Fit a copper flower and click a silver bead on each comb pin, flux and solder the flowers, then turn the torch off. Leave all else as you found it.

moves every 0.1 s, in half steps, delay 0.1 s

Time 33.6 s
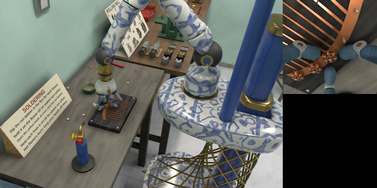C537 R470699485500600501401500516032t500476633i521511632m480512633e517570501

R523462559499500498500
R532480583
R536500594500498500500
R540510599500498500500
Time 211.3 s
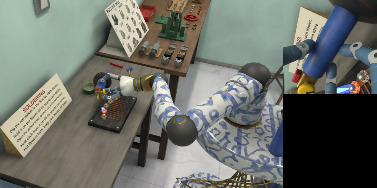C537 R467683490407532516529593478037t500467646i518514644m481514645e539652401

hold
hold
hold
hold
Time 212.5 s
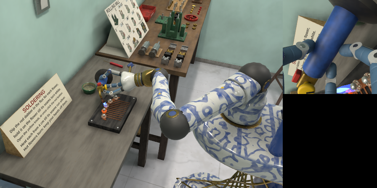C537 R468683499407533515530593477037t500467646i518514644m481514645e534653409

hold
hold
hold
hold
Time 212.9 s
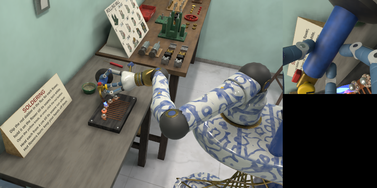C537 R468683499407534515530593478037t500467646i518514644m481514645e534653409

hold
hold
hold
hold
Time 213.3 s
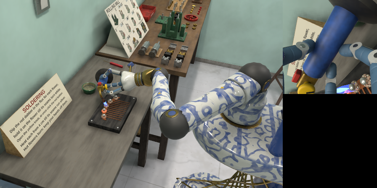C537 R468683499407534515530593478037t500467646i518514644m481514645e534653409

hold
hold
hold
hold
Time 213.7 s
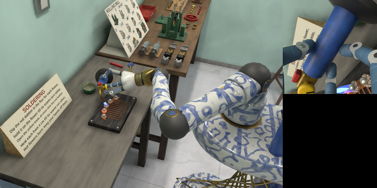C537 R468683499407534515530593478037t500467646i518514644m481514645e534653409

hold
hold
hold
hold
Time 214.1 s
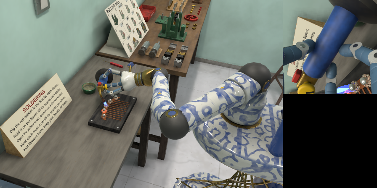C537 R468683499407534515530593478037t500467646i518514644m481514645e534653409

hold
hold
hold
hold
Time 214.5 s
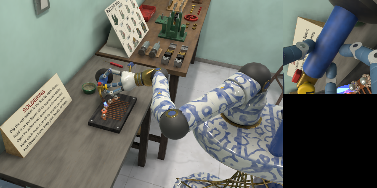C537 R468683499407534515530593478037t500467646i518514644m481514645e534653409

hold
hold
hold
hold
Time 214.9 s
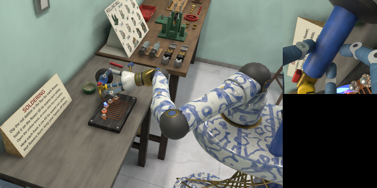C537 R468683499407534515530593478037t500467646i518514644m481514645e534653409

hold
hold
hold
hold
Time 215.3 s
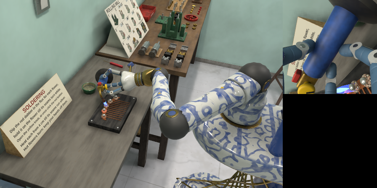C537 R468683499407534515530593478037t500467646i518514644m481514645e534653409

hold
hold
hold
hold
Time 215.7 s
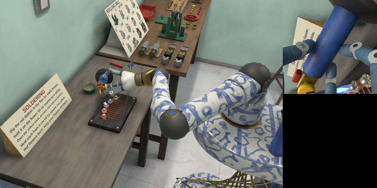C537 R468683499407534515530593478037t500467646i518514644m481514645e534653409

hold
hold
hold
hold
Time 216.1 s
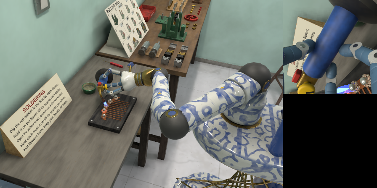C537 R468683499407534515530593478037t500467646i518514644m481514645e534653409

hold
hold
hold
hold
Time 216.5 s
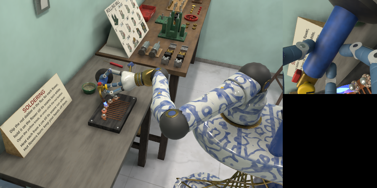C537 R468683499407534515530593478037t500467646i518514644m481514645e534653409

hold
hold
hold
hold
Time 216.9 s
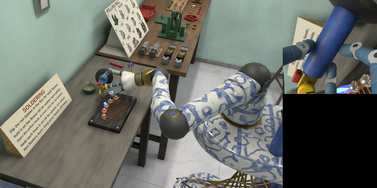C537 R468683499407534515530593478037t500467646i518514644m481514645e534653409

hold
hold
hold
hold
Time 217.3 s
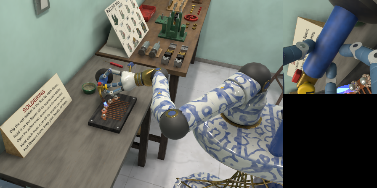C537 R468683499407534515530593478037t500467646i518514644m481514645e534653409

hold
hold
hold
hold
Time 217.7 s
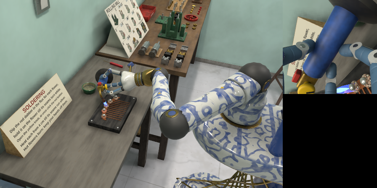C537 R468683499407534515530593478037t500467646i518514644m481514645e534653409

hold
hold
hold
hold
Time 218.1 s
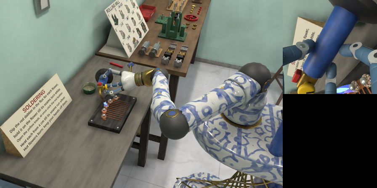C537 R468683499407534515530593478037t500467646i518514644m481514645e534653409

hold
hold
hold
hold
